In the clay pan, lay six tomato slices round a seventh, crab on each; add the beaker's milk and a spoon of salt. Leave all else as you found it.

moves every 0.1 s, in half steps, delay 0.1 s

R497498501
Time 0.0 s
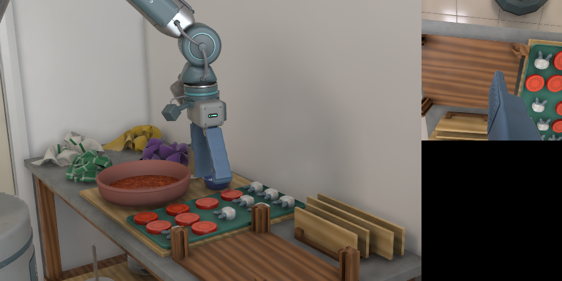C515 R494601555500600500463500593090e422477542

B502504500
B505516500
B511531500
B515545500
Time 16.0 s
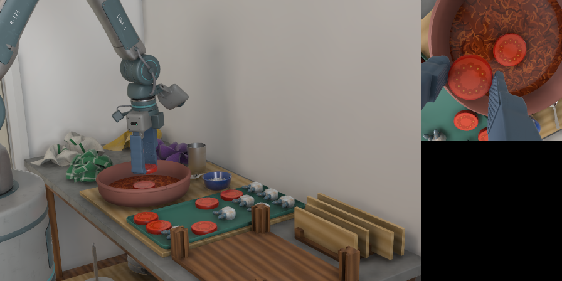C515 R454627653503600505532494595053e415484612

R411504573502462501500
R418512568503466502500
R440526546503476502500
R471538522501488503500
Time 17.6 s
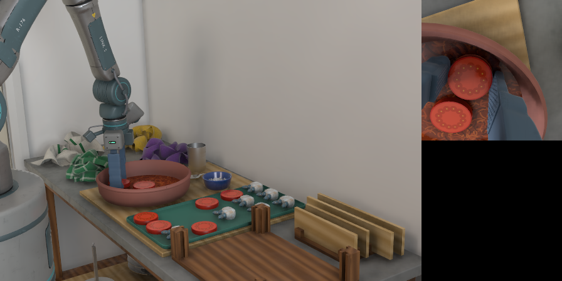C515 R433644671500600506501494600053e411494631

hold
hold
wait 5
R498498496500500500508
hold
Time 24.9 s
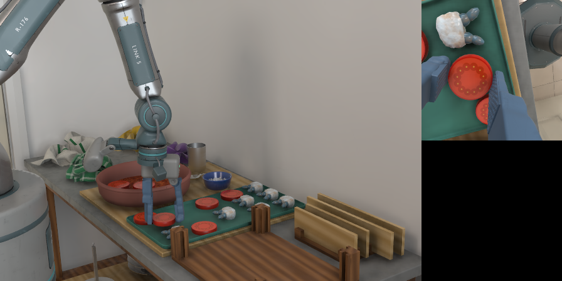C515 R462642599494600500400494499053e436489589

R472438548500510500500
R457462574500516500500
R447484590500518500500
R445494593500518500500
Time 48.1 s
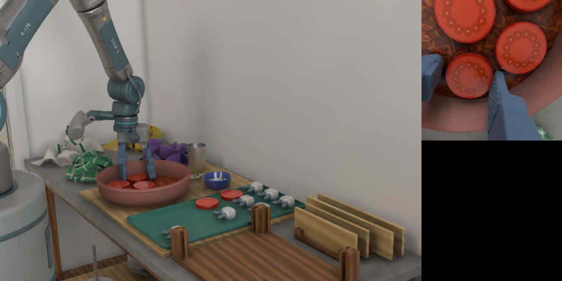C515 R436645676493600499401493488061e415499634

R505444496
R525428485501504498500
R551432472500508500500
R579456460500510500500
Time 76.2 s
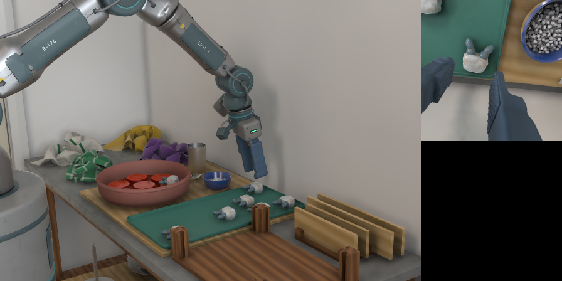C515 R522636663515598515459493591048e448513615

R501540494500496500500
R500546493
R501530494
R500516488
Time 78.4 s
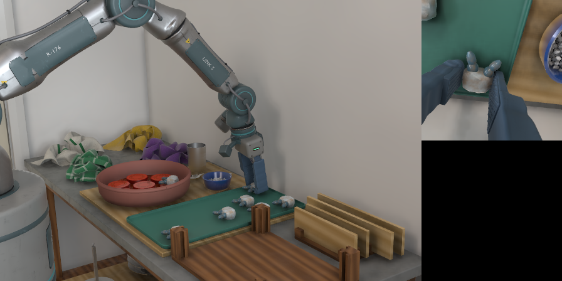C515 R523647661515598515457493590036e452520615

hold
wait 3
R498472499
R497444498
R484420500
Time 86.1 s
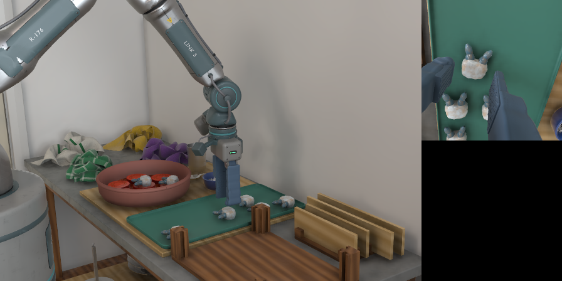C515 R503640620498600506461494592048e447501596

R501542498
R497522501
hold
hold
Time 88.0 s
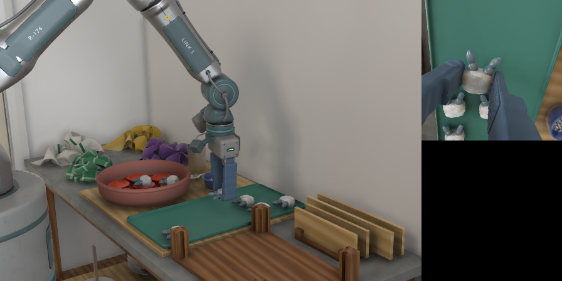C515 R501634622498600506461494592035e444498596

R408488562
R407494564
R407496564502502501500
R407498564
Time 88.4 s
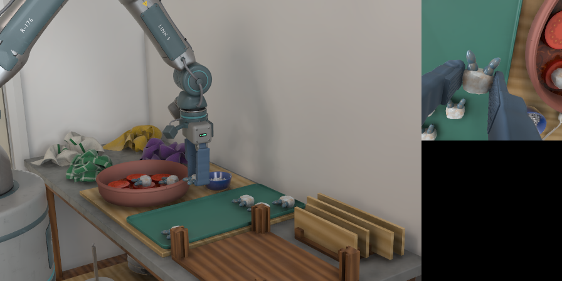C515 R484630633498600505461495592035e433491602

R405498563
R405498563
R405498563
R407498564
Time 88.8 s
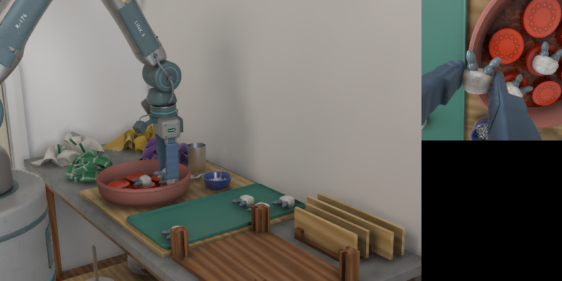C515 R465630646498600505462494592035e424487609

R407496564502502501500
R406498561
R406498561
R413500558
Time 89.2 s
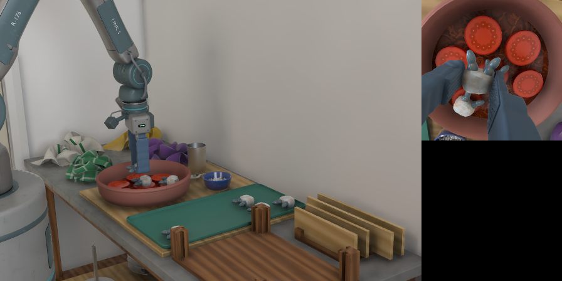C515 R446630659499600506463494593035e414486616

R435510543
R463520524
R486516508
hold
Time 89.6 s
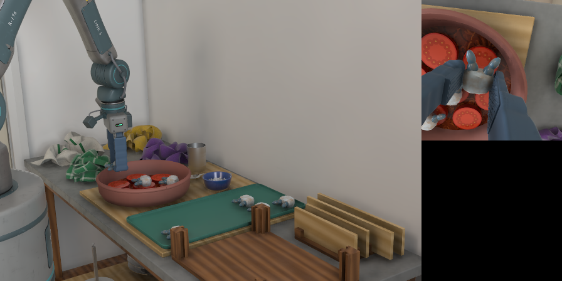C515 R432633668499600506463494593035e407487623

hold
hold
hold
R498498499
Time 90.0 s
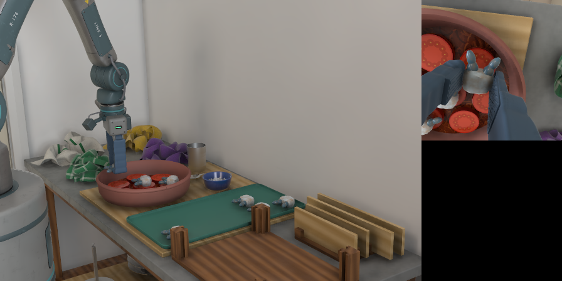C515 R432634668498600506463494593035e408487623

R499510497
R503530495
R503542495
R502536497
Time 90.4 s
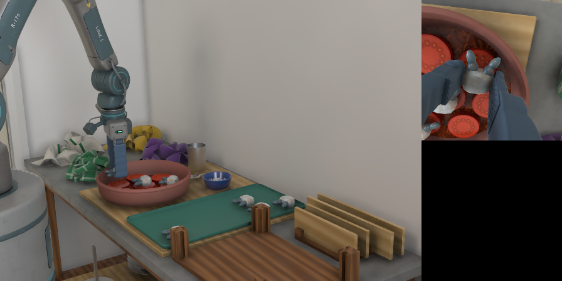C515 R432638668498600506463494593035e409489625

R499520497
hold
R498500496
hold
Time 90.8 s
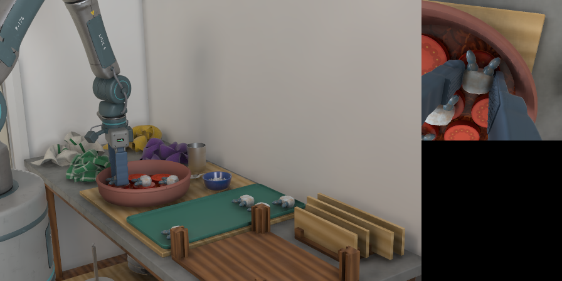C515 R432642668498600506463494593035e411492628

hold
hold
hold
R500498496
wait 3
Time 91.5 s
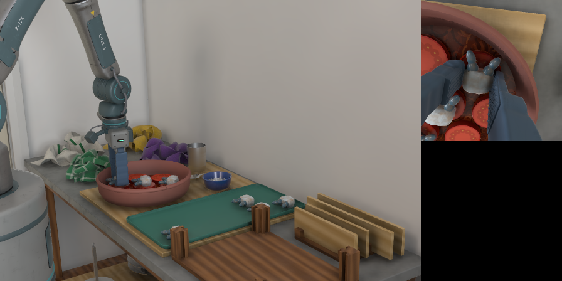C515 R432642668498600506463494593035e411492628

R498498496500500500508
hold
hold
R498496499
R498492499
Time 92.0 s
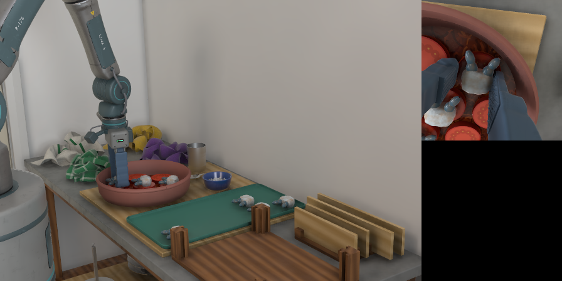C515 R432642668498600506463494593043e411492628

R501470498500502500500
R507448495500506500500
R531440486501522498500
R559448474501542498500
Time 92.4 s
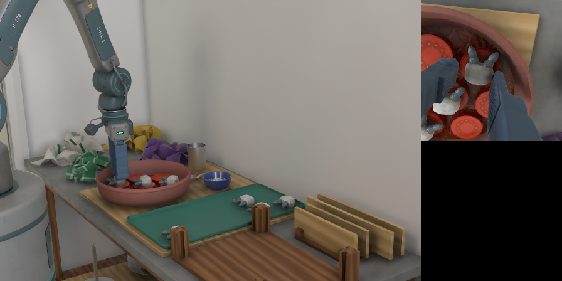C515 R433635667498600506466494594043e409489625

R585468466501560498500
R598486460502570497500
R603498458502574497500
R603498458505574496505
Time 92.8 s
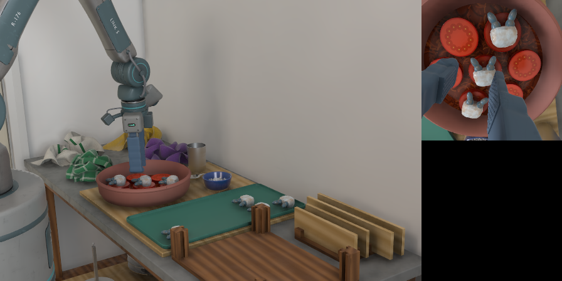C515 R451630661502600507509493599043e414486617

R603496458505574496500
R603496458507574495500
R603498458507574495500
R604498457507574495500
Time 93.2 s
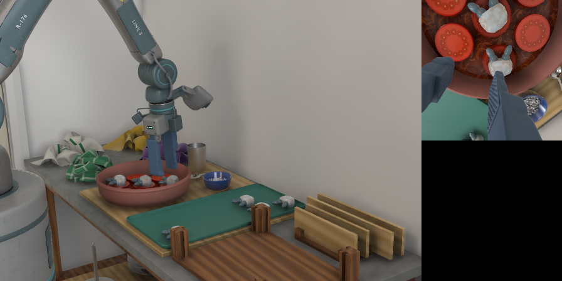C515 R472630653507599509557488581048e423488612

R604498457508572498500
R603498458511572497500
R603498458511574497500
R603496458511574497500
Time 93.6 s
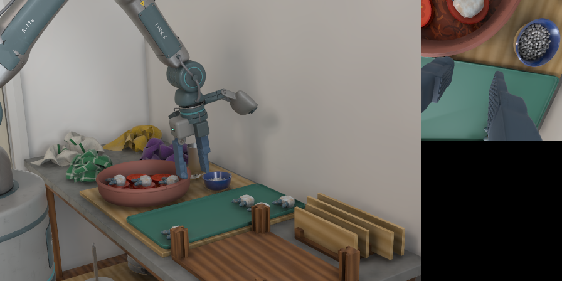C515 R494630645513599510590484541048e432492607

R603496458513572498500
R602496460515572497500
R602496460515572497500
R602496460515572497500
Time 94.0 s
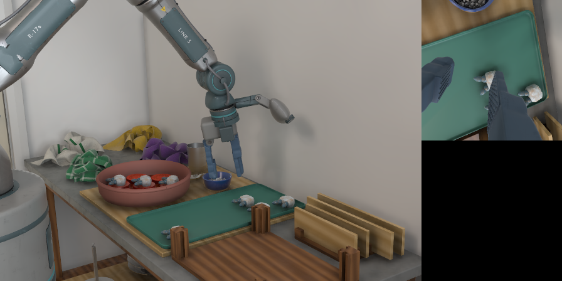C515 R515630638518598512598483489048e441498602

R602498460517570498500
R602498460519570499500
R597502462519566499500
R583510465516558500500
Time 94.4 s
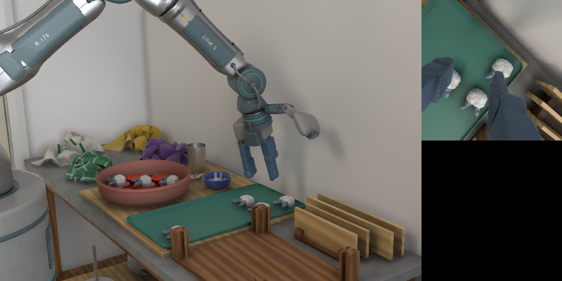C515 R536630630524596513580488441048e450505597

R554524478510540499500
R525532489505520499500
R505524499
hold
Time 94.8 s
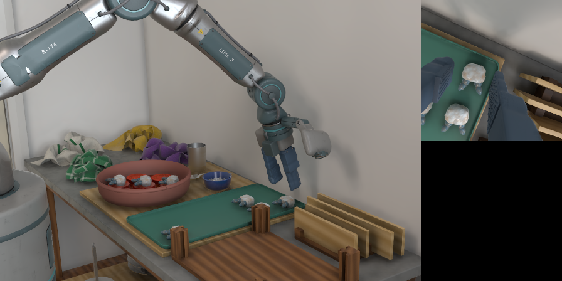C515 R547635626526596514563494423048e457514595

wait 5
R497496501
hold
hold
R497498501
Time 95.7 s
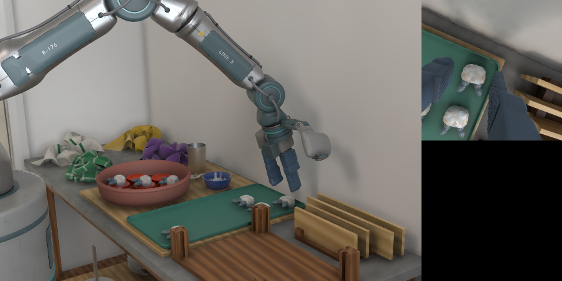C515 R547635626527595514563493423048e458514595

hold
R497510501
R498528499
R498540499500498500500
R500536500
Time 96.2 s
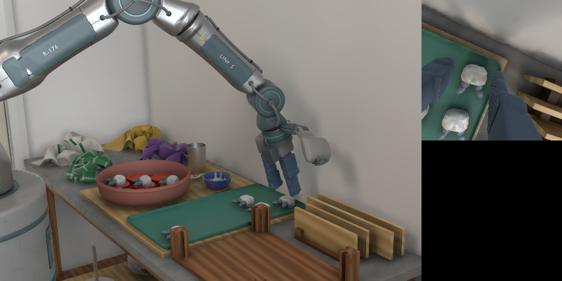C515 R547640626527595513563493423048e459516595

R496524502
R490512508
R487504511
R486500513
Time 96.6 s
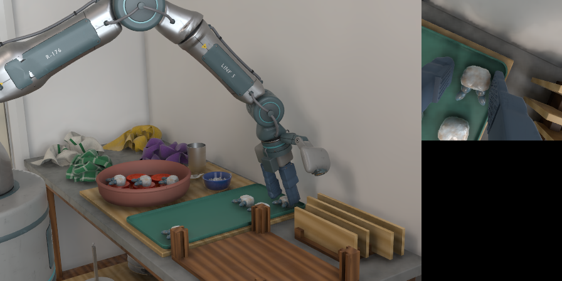C515 R546645627527595514564493424048e460520596

R489498510
R493496508
hold
hold
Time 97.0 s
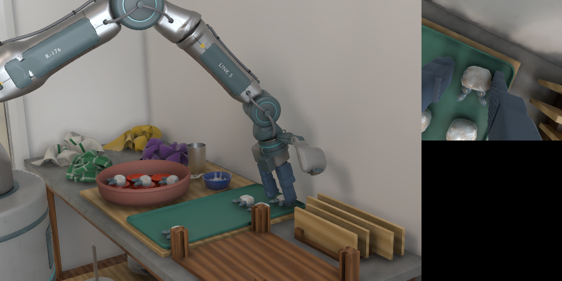C515 R544645629527595514564493424048e460519598

hold
R499498497
R500500496
R500504496
R498508499
hold
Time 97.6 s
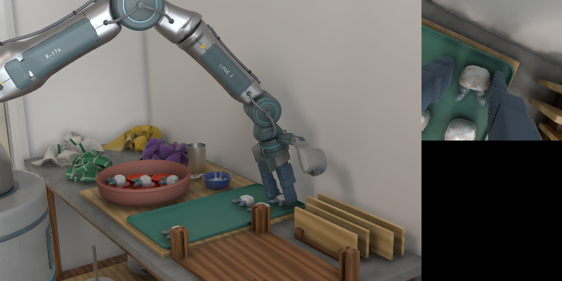C515 R545645628527595514564493424048e460519597

hold
hold
R498498499500500500486
R498498499
hold
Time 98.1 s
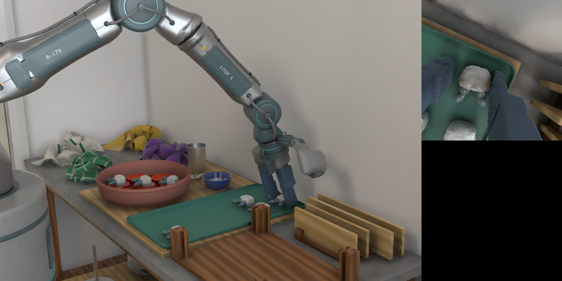C515 R545646629527595514564493424048e460520598

hold
hold
hold
hold
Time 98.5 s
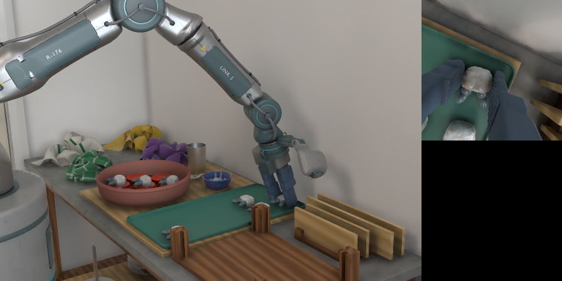C515 R545646629527595514564493424036e460520597

hold
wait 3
R498470499
R495440501
R481418509498496499500
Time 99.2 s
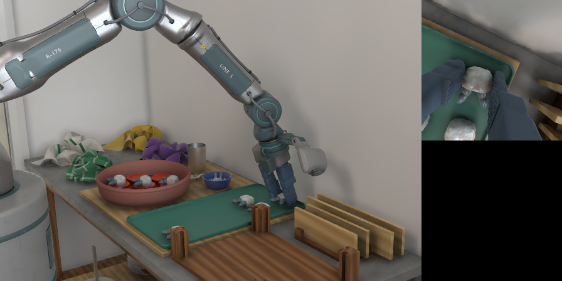C515 R545643629527595514564493424036e460519597

R463418520498490499500
R436442539499484502500
R414470552499478502500
R401492563499476502500
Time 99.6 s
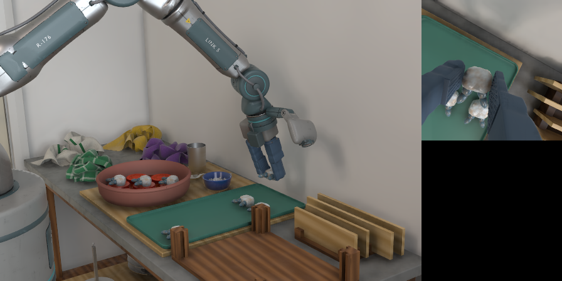C515 R535630634525596515570493429036e452507598

R398496563499474502500
R396498562501474503500
R397498560501474503500
R397498560501474503500
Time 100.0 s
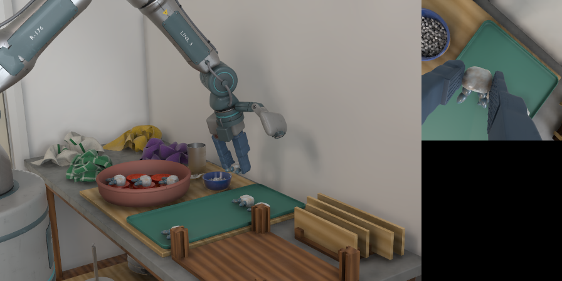C515 R515629646522596519582492443036e443499603

R396498562501474503500
R399496562502474501500
R397496560502474501500
R397498560502474501500
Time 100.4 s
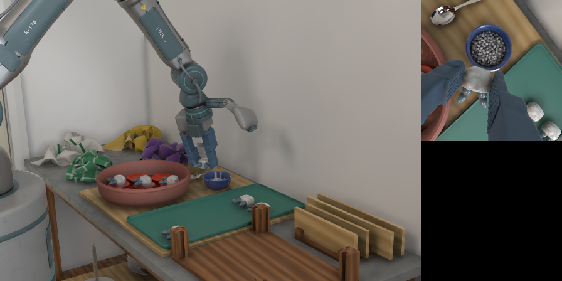C515 R494629659518596522591493459036e434494609

R397498560502474501500
R400498560503474499500
R405498556503476499500
R429508542502482501500
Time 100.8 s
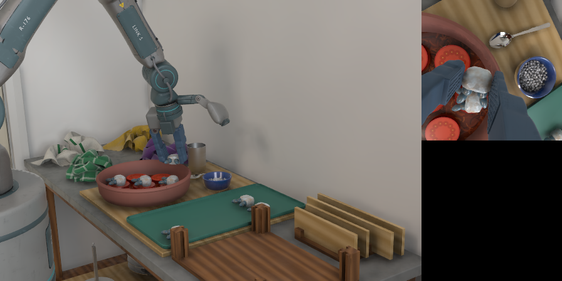C515 R473630671514595526597492476036e424491615

R458518524502488501500
R483518509
hold
hold
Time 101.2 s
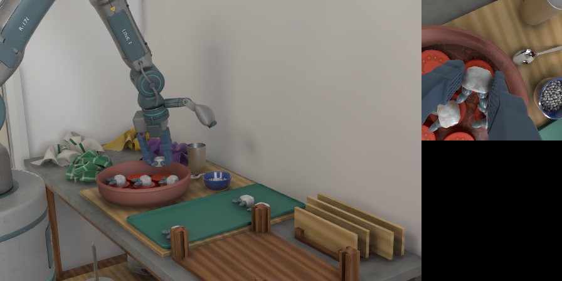C515 R465633676512595527598492483036e421492619

hold
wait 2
R500496496
hold
hold
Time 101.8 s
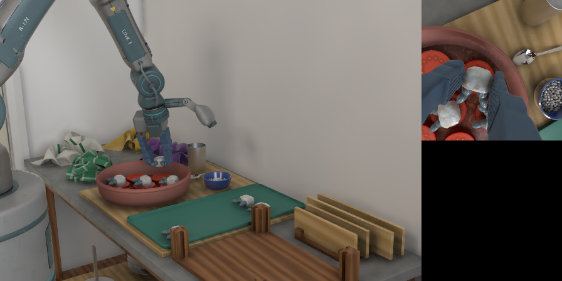C515 R465633676512595528598493483036e421492619

hold
R499520497
R499540497
R499544497
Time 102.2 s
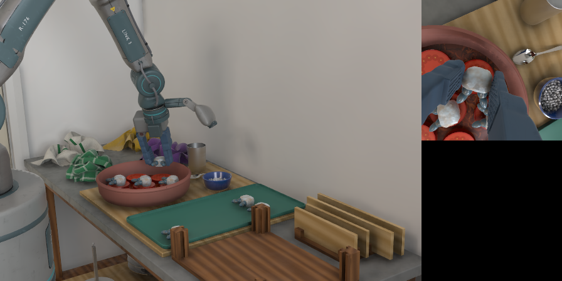C515 R465634676512595528598493483036e422492620

R501528498
R498512496
hold
hold
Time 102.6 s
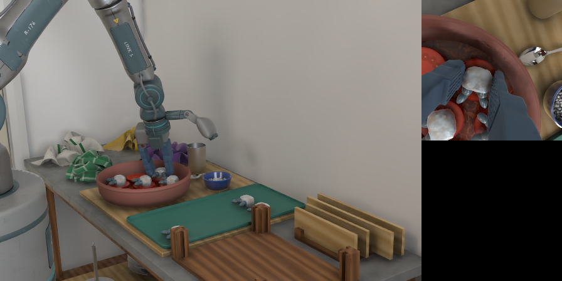C515 R466641676512595528598493483036e425497623

hold
R499498497500500500508
hold
hold
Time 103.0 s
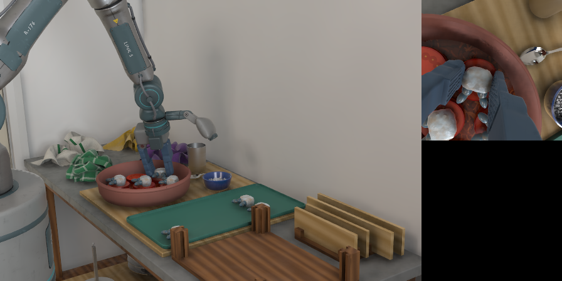C515 R465641676512595528598493483036e425497623

hold
R499492497
R499468497
R505444491500502500500
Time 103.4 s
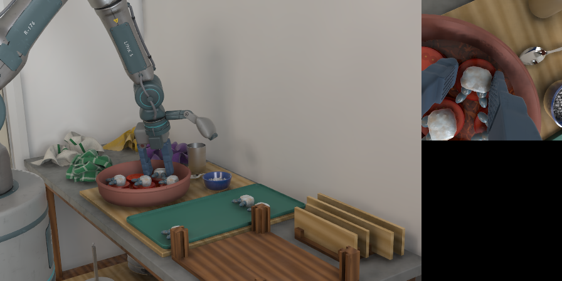C515 R466640676512595527598493483044e425497623

R529440471497510505500
R556454447493520508500
R581474429489528510500
R588490424487532511503
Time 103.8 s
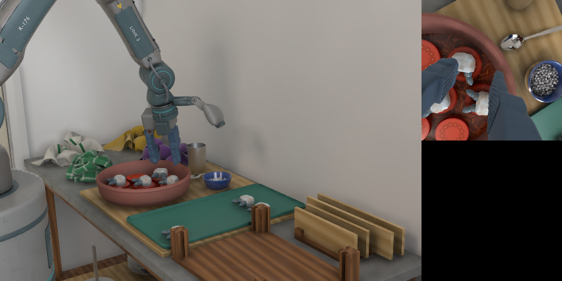C515 R473630669511597524596495474044e424491616

R590498421487534511500
R591500419486534508500
R590500418487532506500
R590500418487532506500
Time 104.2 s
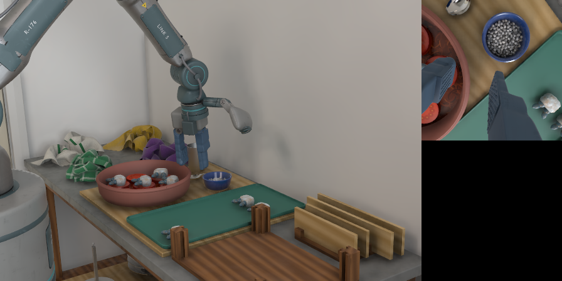C515 R492630653508599513588499452047e433494610

R591500419485534505500
R591500419485534505500
R588504421485532503500
R579510428487530502500
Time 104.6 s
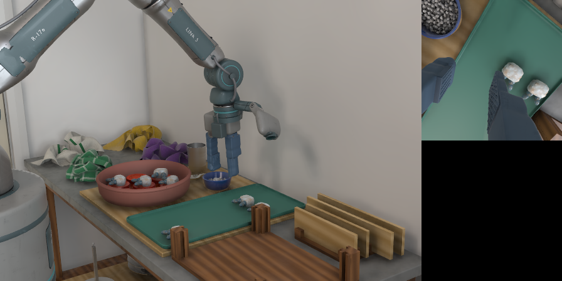C515 R511630637505600502574498433047e443501605

R554526451490522501500
R529536475
R507528492497502498500
hold
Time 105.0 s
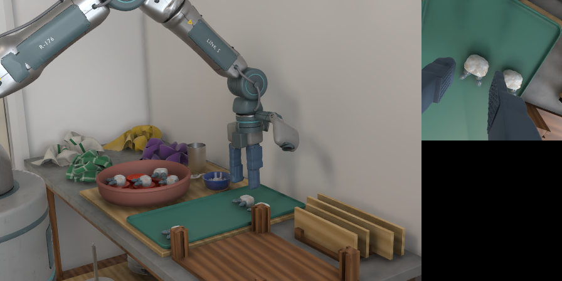C515 R522636629503600496565495425047e452510603

hold
R497496501500500500500
R499498502
hold
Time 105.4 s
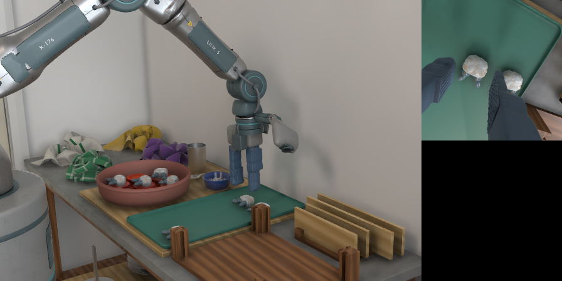C515 R522637629504600495565494424047e452510603

R497502501
R496524502500498500500
R498546503500496500500
R500554504500496500500
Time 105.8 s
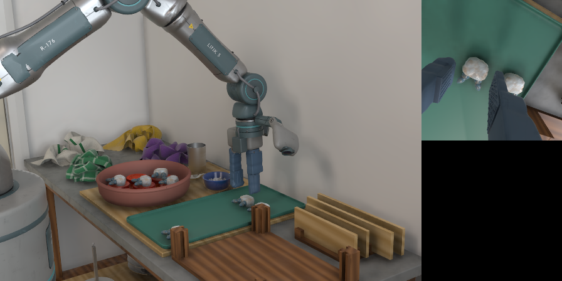C515 R521640629504600495566494425047e453512603

R499542502
R498522499
hold
R498498499
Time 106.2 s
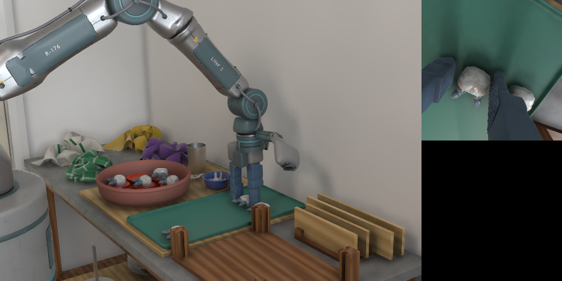C515 R522648630504600495567494426047e456517605

R498498499501500498489
hold
R498496499500500500500
hold
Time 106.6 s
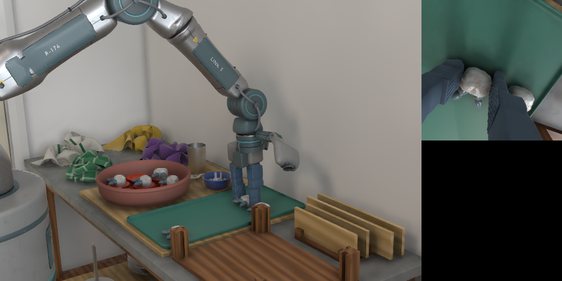C515 R522648630504600495567494426037e456517605

hold
hold
hold
R498472499
R496446500500498500500
